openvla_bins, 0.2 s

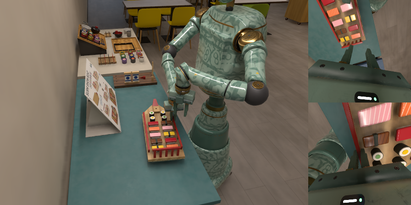R 114 97 1388, 0 81 59, -99 7 -10, 9. L 124 47 1083, -1 82 57, 93 22 -30, 39. Base. Camera 1713, 1 -82 -57

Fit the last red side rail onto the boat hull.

128 131 130 128 128 128 0 128 128 128 128 128 128 90 128 128 128
